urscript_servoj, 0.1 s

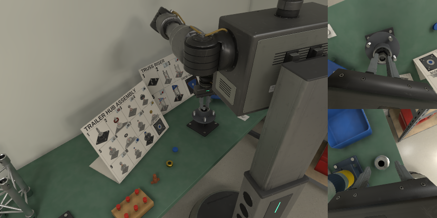R joints 77 46 -124 90 -56 -26 31, 464 -471 61, 9 -32 -94, -96 -27 0, 68. L joints 90 2 -128 120 -55 -18 -161, 344 81 144, 0 0 -100, 6 100 0, 23. Torso joints 893. Base. Camera -504 556 885, 75 -22 -62, -32 -95 -4
servoj([1.3366, 0.8076, -2.1618, 1.5741, -0.9810, -0.4570, 0.5344]) # right
rq_move(97) # right
servoj([1.5763, 0.0265, -2.2411, 2.0906, -0.9624, -0.3081, -2.8109]) # left
rq_move(201) # left
set_torso([0.893])
set_base([0.000, 0.000, 0.0000])

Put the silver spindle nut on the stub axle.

servoj([1.5778, 0.0245, -2.2422, 2.0873, -0.9616, -0.3054, -2.8362]) # left
rq_move(175) # left
